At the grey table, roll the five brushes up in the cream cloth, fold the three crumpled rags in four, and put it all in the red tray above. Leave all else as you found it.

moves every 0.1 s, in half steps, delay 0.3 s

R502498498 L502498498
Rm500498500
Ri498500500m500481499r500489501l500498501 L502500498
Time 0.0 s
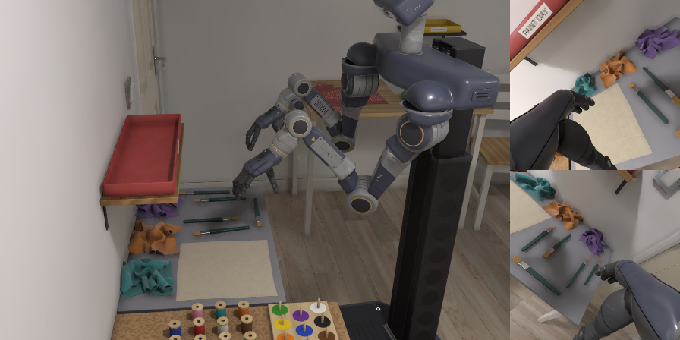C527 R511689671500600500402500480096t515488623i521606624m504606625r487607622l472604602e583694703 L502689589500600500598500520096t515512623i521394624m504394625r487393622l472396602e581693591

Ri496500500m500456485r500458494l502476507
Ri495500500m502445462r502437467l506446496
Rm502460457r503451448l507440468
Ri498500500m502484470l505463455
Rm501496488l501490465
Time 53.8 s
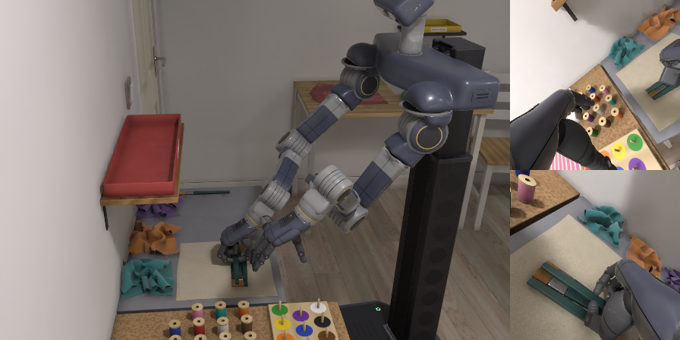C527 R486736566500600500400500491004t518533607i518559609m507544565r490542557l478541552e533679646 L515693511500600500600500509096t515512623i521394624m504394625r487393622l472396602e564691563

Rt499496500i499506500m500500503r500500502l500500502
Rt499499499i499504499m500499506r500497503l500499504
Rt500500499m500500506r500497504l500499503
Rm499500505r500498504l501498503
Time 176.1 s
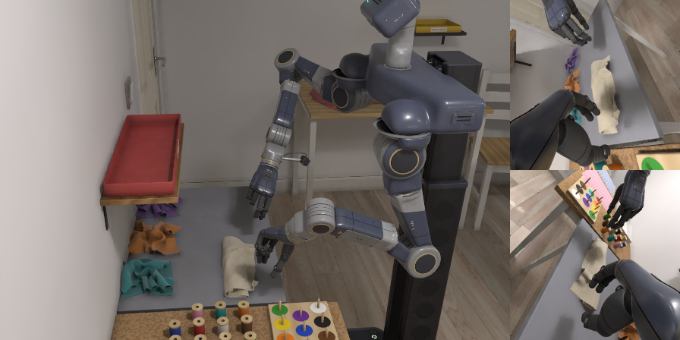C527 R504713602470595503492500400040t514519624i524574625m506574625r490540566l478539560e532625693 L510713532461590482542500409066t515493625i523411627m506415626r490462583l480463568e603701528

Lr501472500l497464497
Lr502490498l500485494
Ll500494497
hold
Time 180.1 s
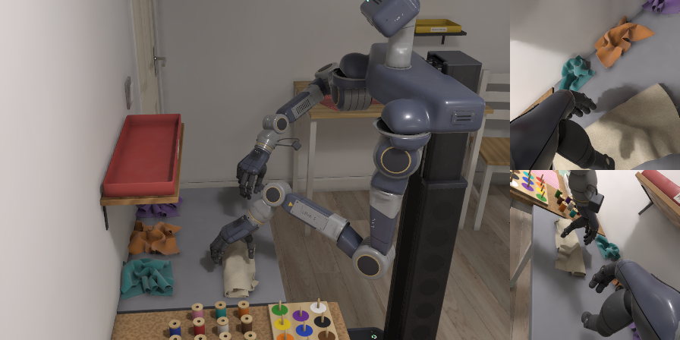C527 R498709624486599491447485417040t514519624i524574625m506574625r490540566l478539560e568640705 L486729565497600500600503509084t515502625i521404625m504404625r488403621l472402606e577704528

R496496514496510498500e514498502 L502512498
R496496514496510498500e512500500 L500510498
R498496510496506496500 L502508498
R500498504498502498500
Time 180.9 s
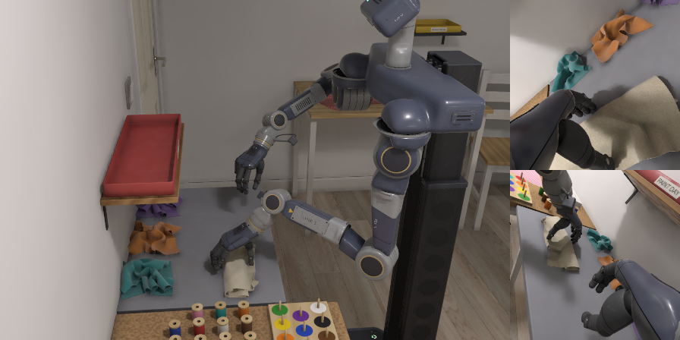C527 R497708630489598486437483424040t514519624i524574625m506574625r490540566l478539560e573639705 L486734565497600500600503509084t515502625i521404625m504404625r488403621l472402606e579704527

hold
R502498496
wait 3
Li500501500r500503500l500502501
Lt501495501i500503501m500501500
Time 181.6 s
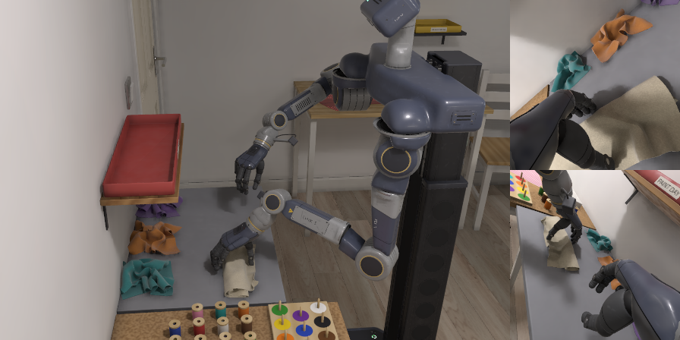C527 R497708629489598486437483424040t514519624i524574625m506574625r490540566l478539560e573639706 L486734565497600500600503509084t515502625i521404625m504404625r488403621l472403606e579704527

Lt501500500i500501500m499500500
Lt500496500i500502500m500501500
Lt500492501i500504501m500503500
Lt500488501i500506501m500504500
Lt500503500i500499500m500500499
Lt500501499i500500499m500499500
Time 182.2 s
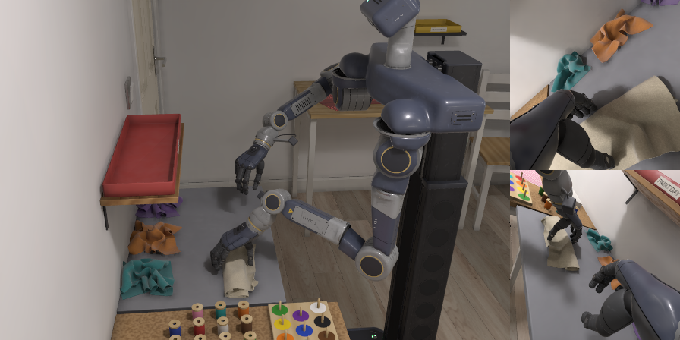C527 R497708629489598486437483424040t514519624i524574625m506574625r490540566l478539560e573639706 L486734565497600500600503509079t515499625i521406626m504405625r488405621l472404607e579704527

Lt500509499i500495499m500501500r499504500l500504502
Lt500500499i500499500r499506500l500505502
Lt500501499i500501500r500502500l500501501
Lt500499500i500502500
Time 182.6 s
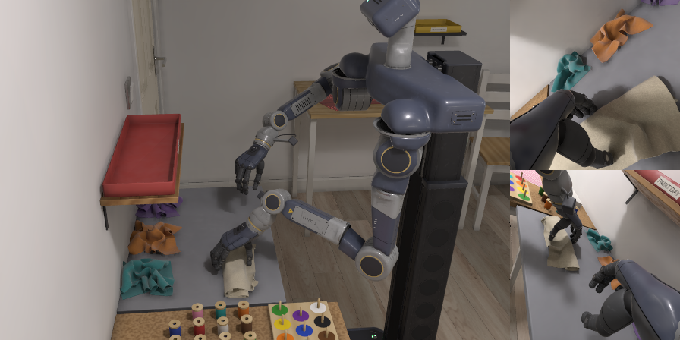C527 R497708629489598486437483424040t514519624i524574625m506574625r490540566l478539560e573639706 L486734565497600500600503509074t515497625i521408626m504406625r488406621l472405607e579704527

Lt500501500
Lr500499500
Li500499500r500502500l500501500
L500500498t500496500i500501500m500502500
Lt500499500m500503500
L502500498t500499500i500501500m500501500
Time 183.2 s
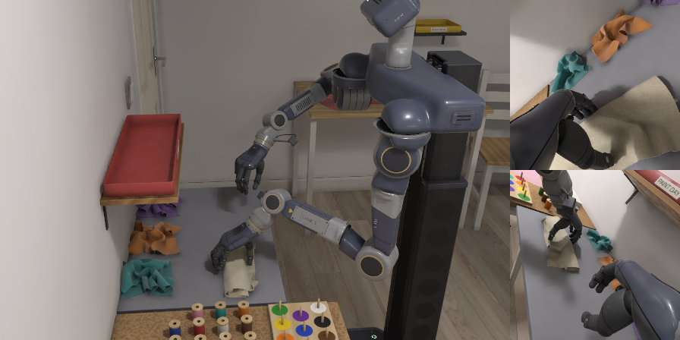C527 R497708629489598486437483424040t514519624i524574625m506574625r490540566l478539560e573639705 L486734565497600500600503509075t515498625i521408626m504408625r488409621l472408608e579704527

Lt500494500i500503500m500502500l499496499
Lt500501500i500499500m500501500
Lt500496500i500502500m500502500
Lt500502500i500501500m499500500
Lt500499500i500503500m500502500r500502500l500502500
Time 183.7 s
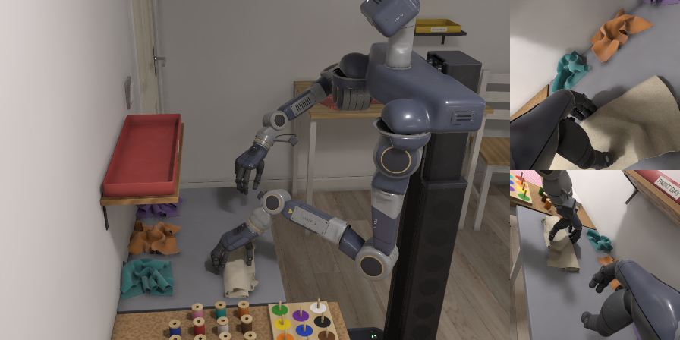C527 R497708629489598486437483424040t514519624i524574625m506574625r490540566l478539560e573639706 L486734565497600500600503509068t515493625i521410626m504411625r488411621l473411609e579704527

Li500499500m500501500
L502500500t500494500i500501500m500502500l500501500
Lt500501500i500499500m500501500
Lt500497500i500503500m500502500r500505500l500503501
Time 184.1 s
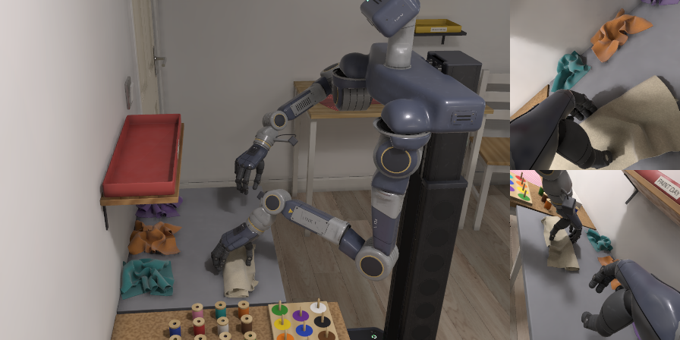C527 R497708629489598486437483424040t514519624i524574625m506574625r490540566l478539560e573639706 L486734565497600500600503509067t515494625i521412626m504412625r488412621l472411609e579704527

Lt500502500i500501500m501500500r500501500l500501500
Lt500499500i500503500m500502500r500502500l500502500
Li500499500m500501500r500503500l500503500
Lt500495500i500502500m500502500
Lt500489499i500504500m500503500l500502500
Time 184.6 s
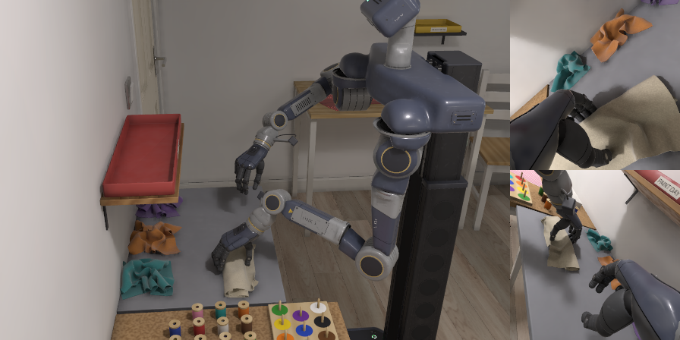C527 R497708629489598486437483424040t514519624i524574625m506574625r490540566l478539560e573639706 L486734565497600500600503509063t515492625i521413626m504414625r488415621l472413609e579704527

Lt501488499i500506500m500504500l500501500
Lt501489498i500507499m500506499r500504500l500504500
Lt501490498i500508499m500507499r500507500l500507500
Lt500493499i500507499m500507499r500507500l500507500
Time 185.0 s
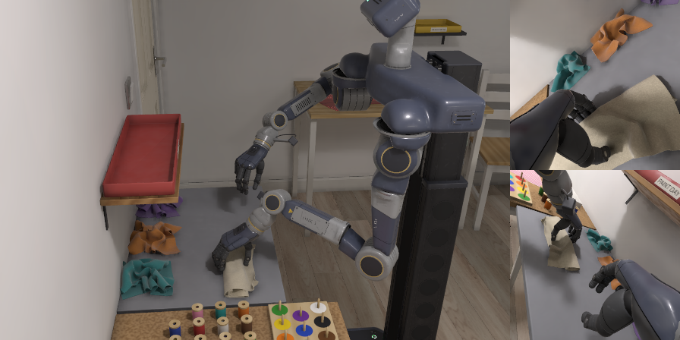C527 R497708629489598486437483424040t514519624i524574625m506574625r490540566l478539560e573639706 L486734565497600500600503509053t515485625i521416626m504417625r488418621l472416609e579704527

Lt500493499i500507500m500506500r500506500l500506500
Lm500505500r500504500
Lt500491499i500506500m500505500r500504500l500503500
Lt500490498i500507499r500504500l500503500
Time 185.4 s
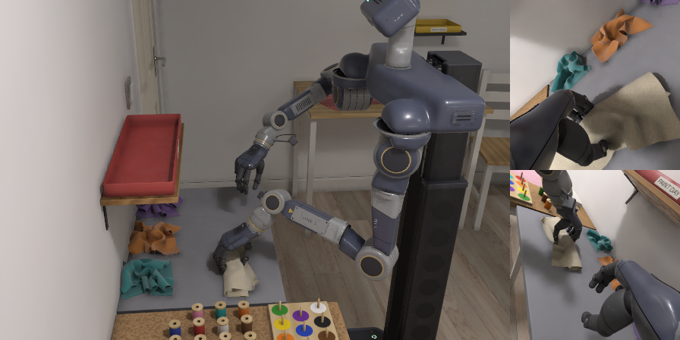C527 R497708629489598486437483424040t514519624i524574625m506574625r490540566l478539560e573639706 L486734565497600500600503509040t516478623i521422625m504424624r488425621l472423609e579704527

Lt500489498i500507499m500505499
Li500507499r500504500l500502500
hold
Li500507499
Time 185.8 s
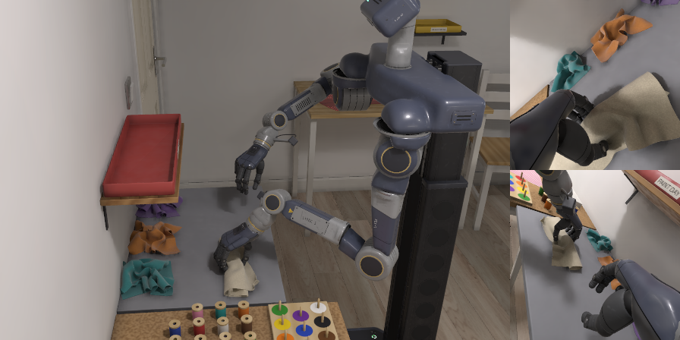C527 R497708629489598486437483424040t514519624i524574625m506574625r490540566l478539560e573639706 L486734565497600500600503509038t516479624i521424625m504426625r488428622l472428609e578704527

Lt500488498
hold
hold
Li500507499l501501500
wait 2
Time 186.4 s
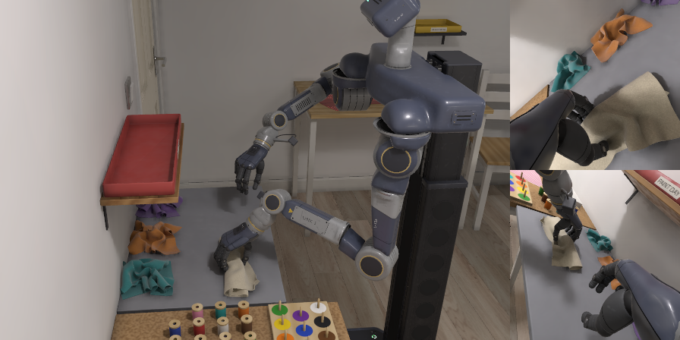C527 R497708629489598486437483424040t514519624i524574625m506574625r490540566l478539560e573639705 L486734565497600500600503509038t516479624i521425625m504427625r488429622l472429609e578704527

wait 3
Lm500504499
hold
hold
L502496498
L502490498
L500486498t500487498
L500486498i500507499m500504500r500503500l500501500
L502486498
L502484500502500498500t500487497m500505499
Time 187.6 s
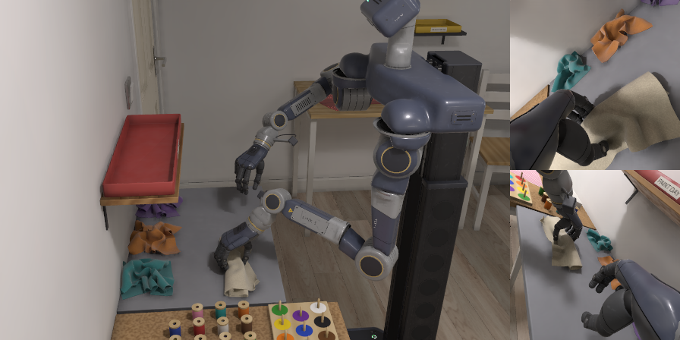C527 R497708629489598486437483424040t514519624i524574625m506574625r490540566l478539560e573639706 L486733565497600500600503509037t516478624i521425625m504428625r488429622l473429609e578704527

L502482500502500494500i500508499r500503499l500501500
L504480498500500490500
L506480498500500486500
L506480498502500486500
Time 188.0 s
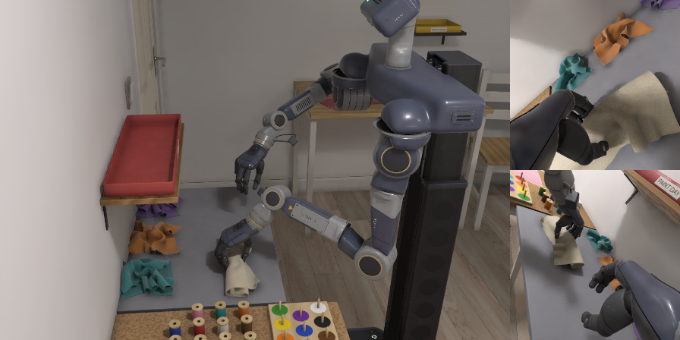C527 R497708629489598486437483424040t514519624i524574625m506574625r490540566l478539560e573639706 L486730565499600500600501509036t516478624i521426625m504428625r488430622l473430609e576704528

L506480500502500486500
L504480500502500488500
L504488498500500492500
hold
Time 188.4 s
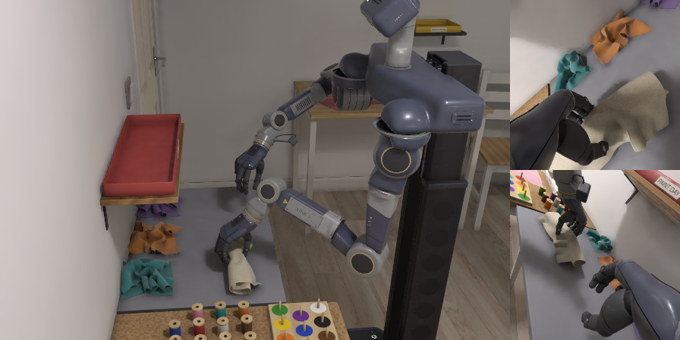C527 R497708629489598486437483424040t514519624i524574625m506574625r490540566l478539560e573639706 L487727565507600501599493509036t516479624i521426625m504429625r488431622l473431609e572703530

L502498498
hold
hold
hold
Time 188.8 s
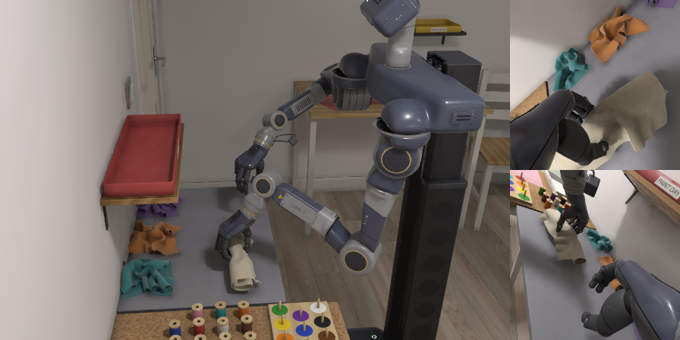C527 R497708629489598486437483424040t514519624i524574625m506574625r490540566l478539560e573639706 L487724565514599501599486509036t516479624i521426625m504429625r488431622l473431609e569702531

hold
hold
hold
hold
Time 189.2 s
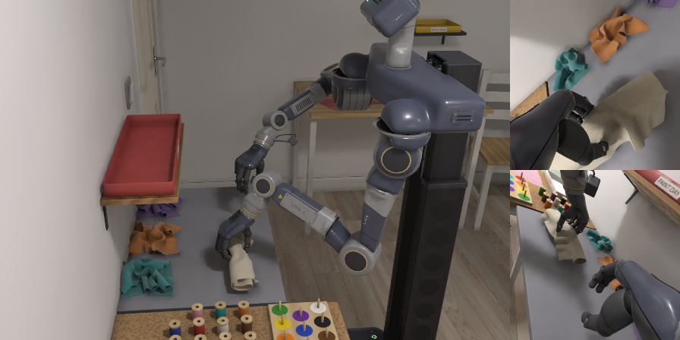C527 R497708629489598486437483424040t514519624i524574625m506574625r490540566l478539560e573639706 L487724565513599501599486509036t516479624i521426625m504429625r488431622l473431609e569702531

L502498498500500502500
L504498498500500514500
L506496500498500526500
R504498498 L506496500496500532500
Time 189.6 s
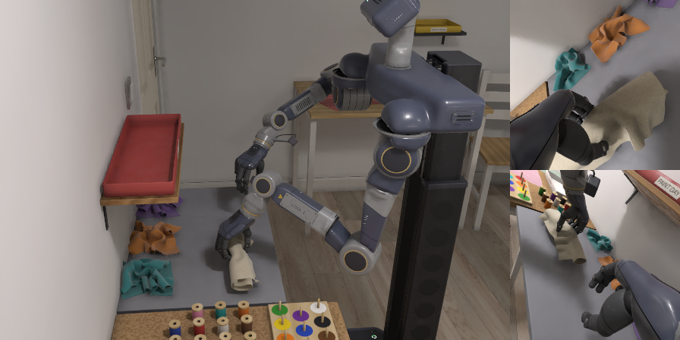C527 R497708629489598486437483424040t514519624i524574625m506574625r490540566l478539560e573639706 L487724565513599501599487509036t516479624i521426625m504429625r488431622l473431609e569702531

L506496500498500534500
L506498498498500534500
L506498498496500532500
L504498500498500532500
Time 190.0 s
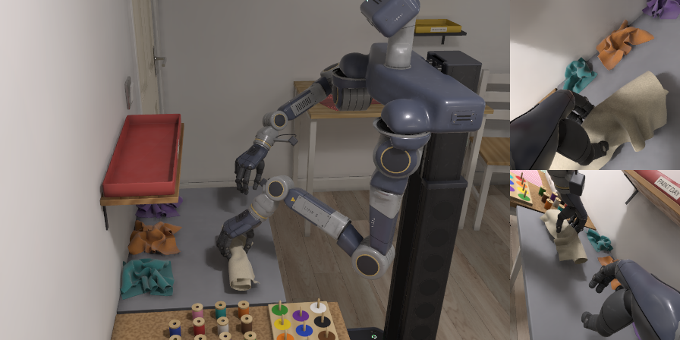C527 R497708629489598486437483424040t514519624i524574625m506574625r490540566l478539560e573639705 L487724565494600499599506509036t516478624i521427625m504429625r488431622l473431609e576704528

L504498498498500534500
L506500498496500534500
L506500500498500532500
L504498498498500532500
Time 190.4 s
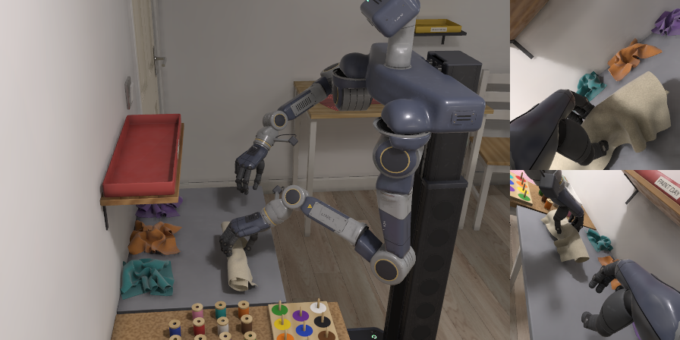C527 R497708629489598486437483424040t514519624i524574625m506574625r490540566l478539560e573639705 L487723565470595498595531509035t516478624i521427625m504429625r488431622l473431609e588704523

L504500498496500532500
L506502500498500530500
L506502500498500526500
L504504498498500518500
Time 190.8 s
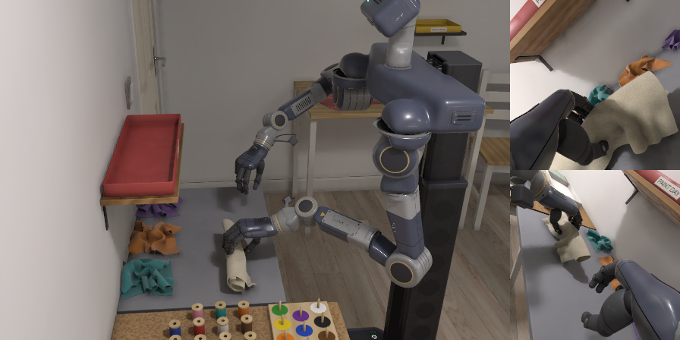C527 R497708629489598486437483424040t514519624i524574625m506574625r490540566l478539560e573639705 L487723565447585495584553508035t516478624i521427625m504429625r488431622l473431609e596702519

L504510498500500510500
L504512498500500506500
L506512498
L506510498
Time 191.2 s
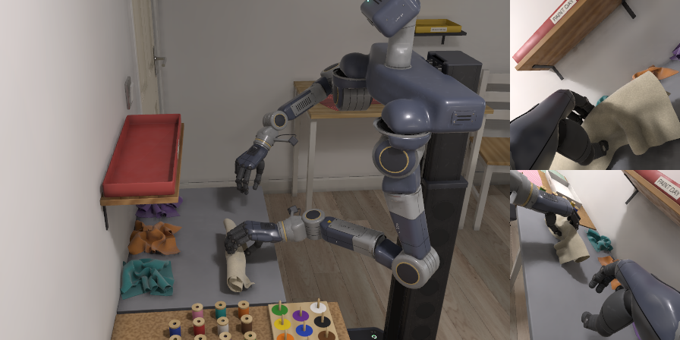C527 R497708629489598486437483424040t514519624i524574625m506574625r490540566l478539560e573639705 L487724565434575494575566507035t516478624i521427625m504429625r488431622l473431609e600701517

L508510498
L512510500
L516508500
L518506500
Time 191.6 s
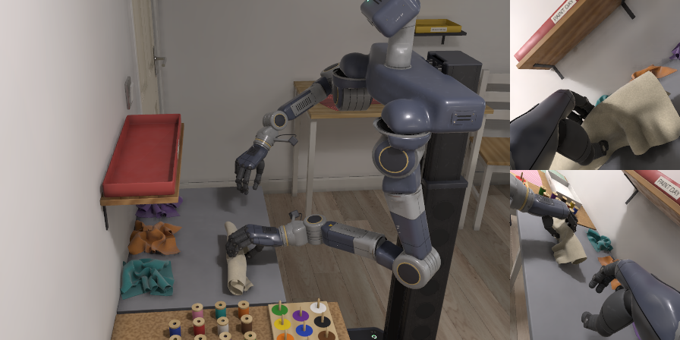C527 R497708629489598486437483424040t514519624i524574625m506574625r490540566l478539560e573639705 L488727565433574494574567506035t516478624i521427625m504429625r488431622l473431609e601701516

L518506500
L518504500
L518504500
L518506500
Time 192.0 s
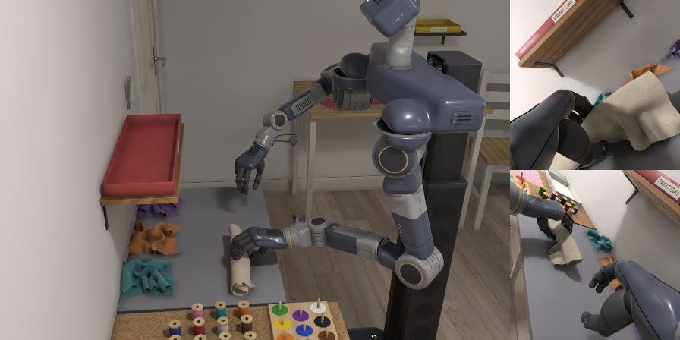C527 R497708629489598486437483424040t514519624i524574625m506574625r490540566l478539560e573639705 L491729565433574494574567506035t516478624i521427625m504429625r488431622l473431609e602700515

L518506500l500501500
L512504500
hold
hold
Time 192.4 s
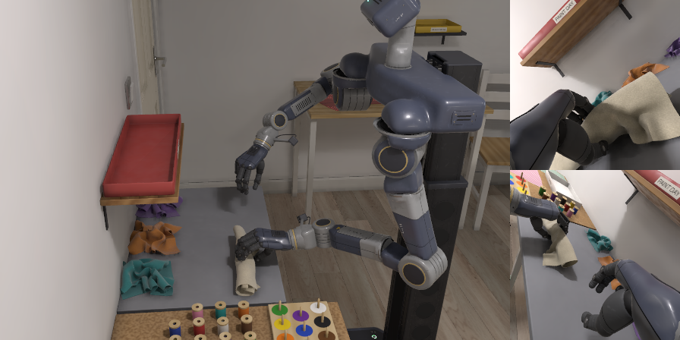C527 R497708629489598486437483424040t514519624i524574625m506574625r490540566l478539560e573639705 L495730566433574494574567506035t515478624i521427625m504429625r488431622l473431609e603700514

hold
L502498498
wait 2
L502498496
hold
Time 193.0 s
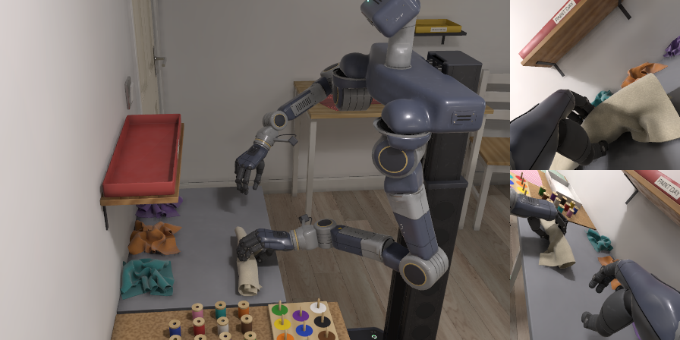C527 R497708629489598486437483424040t514519624i524574625m506574625r490540566l478539560e573639705 L495730566433574494574567506035t515478624i521427625m504429625r488431622l473432609e604700514

hold
hold
L500494498500500506500
L498488498500500514500
L498486498500500518500
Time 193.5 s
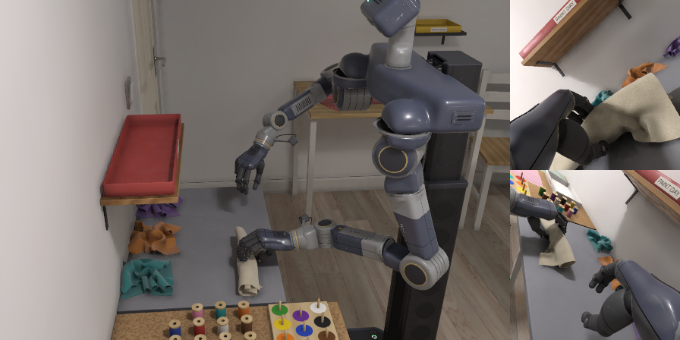C527 R497708629489598486437483424040t514519624i524574625m506574625r490540566l478539560e573639705 L495730565433574494574567506035t515478624i521427625m504429625r488431622l473432609e604700514

L498486500500500518500
L496484500498500516500
L496486498498500516500
L496486498498500516500
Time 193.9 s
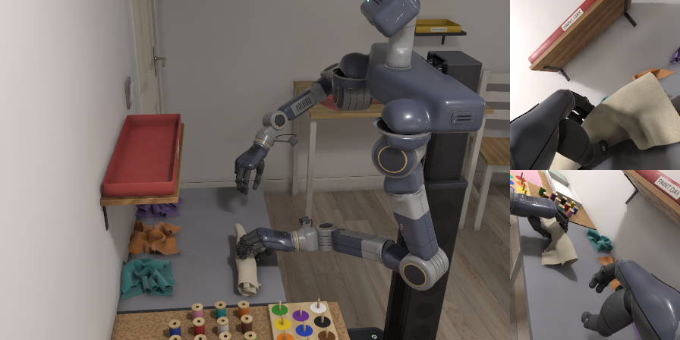C527 R497708629489598486437483424040t514519624i524574625m506574625r490540566l478539560e573639705 L494728565426567494567574506035t515478624i521427625m504429625r488431622l473432609e604700513

L498486498498500516500
L498486498500500518500
L498488498500500516500
L498490500500500510500
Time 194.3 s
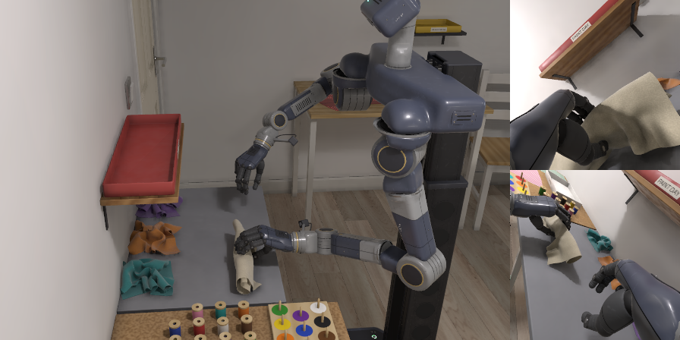C527 R497708629489598486437483424040t514519624i524574625m506574625r490540566l478539560e573639705 L493724565418556493556583505035t515478624i521427625m504429625r488431622l473432609e602700513

hold
L502498498
hold
hold
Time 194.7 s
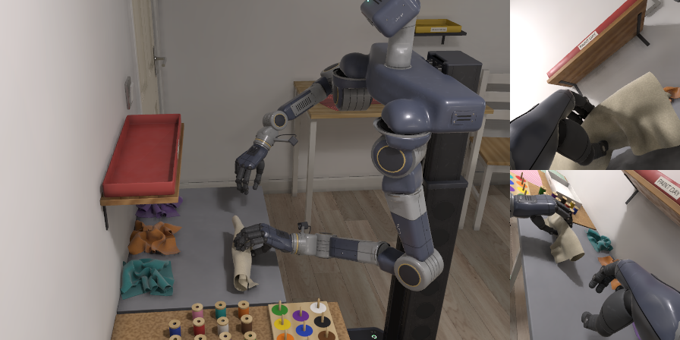C527 R497708629489598486437483424040t514519624i524574625m506574625r490540566l478539560e573639705 L492722565413549493549587505035t515478624i521427625m504429625r488431622l473432609e601701514

hold
L506502500
L512506500
L514508500
L514508500
L516508500500500496500
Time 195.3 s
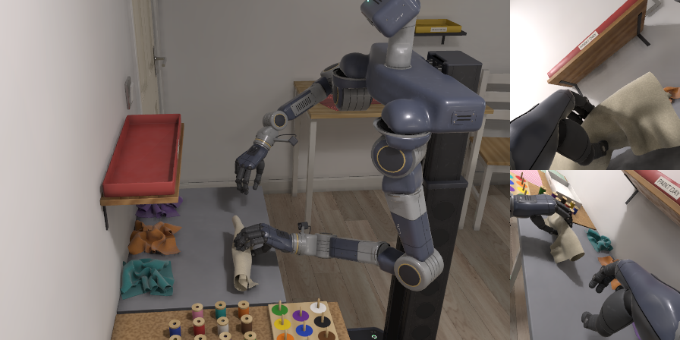C527 R497708629489598486437483424040t514519624i524574625m506574625r490540566l478539560e573639705 L492722565413549493549587505035t515478624i521427625m504429625r488431622l473432609e601701514

L520506500500500494500
L522506500500500494500
L520506500500500494500
L520504500500500494500
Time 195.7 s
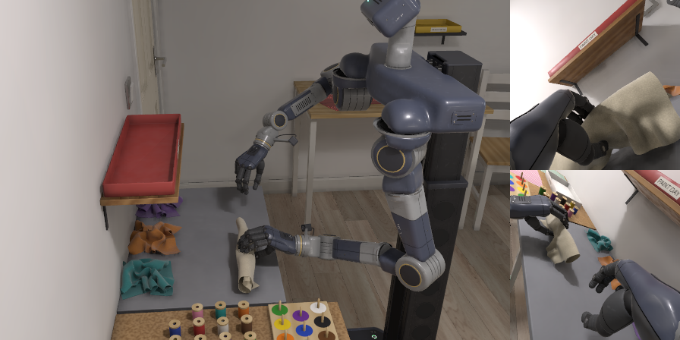C527 R497708629489598486437483424040t514519624i524574625m506574625r490540566l478539560e573639705 L496724566414551493551586505035t515478624i521427625m504429625r488431622l473432609e602700512

L522504500500500492500
L522504500502500492500
L520504500502500494500
L520504500500500490500
